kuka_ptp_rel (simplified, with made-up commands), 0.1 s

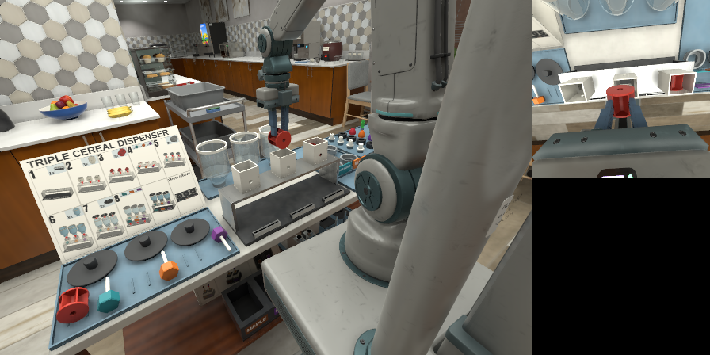R joints 13 5 14 118 -1 57 -3, 442 5 267, -1 1 -100, 8 -100 -1, 27. Torso joints 527. Base. Camera -144 337 502, 78 -37 -50, -46 -88 -7

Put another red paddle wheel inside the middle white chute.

PTP_REL {A1 0.03, A2 0.47, A3 -0.12, A4 0.45, A5 -0.12, A6 -0.90, A7 -0.08}
GRIP(18.8)
